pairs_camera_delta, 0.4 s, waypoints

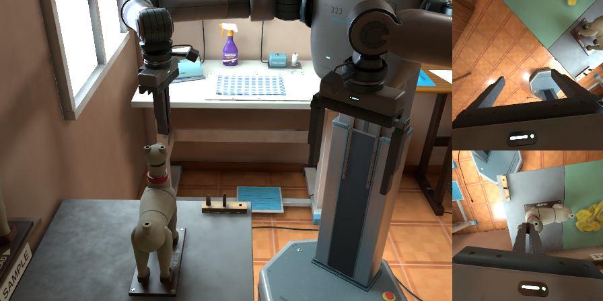R -156 -58 1162, 1 85 52, -30 50 -81, 9. L 217 37 821, 0 85 53, -77 -33 54, 128. Base. Camera 920, 0 -85 -52

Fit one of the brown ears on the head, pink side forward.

R: position x=-42 y=+13 z=-21 rotation rx=-0.3 ry=-13.7 rz=-8.0 grip=-9 | L: position x=+1 y=+0 z=+0 | base forward=+0 left=+0 turn_left=+0.1
